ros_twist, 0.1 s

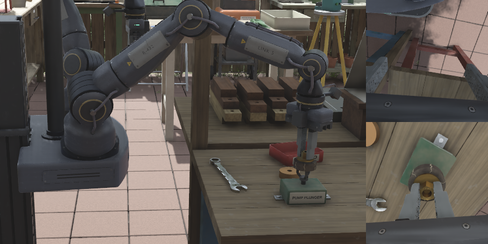R 583 -407 124, 0 0 -100, 46 -89 0, 18. L 227 191 265, 0 0 -100, 0 100 0, 110. Base. Camera -8 -1729 629, 19 94 -29, 98 -20 2

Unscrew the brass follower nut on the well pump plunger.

right_twist: {linear: {x: 0.000, y: -0.002, z: -0.009}, angular: {x: 0.01, y: -0.01, z: 2.15}}
right_gripper: {position: 0.000}
left_twist: {linear: {x: 0.000, y: 0.000, z: 0.000}, angular: {x: 0.00, y: 0.00, z: 0.00}}
left_gripper: {position: 0.110}
cmd_vel: {linear: {x: 0.000, y: 0.000}, angular: {z: 0.00}}
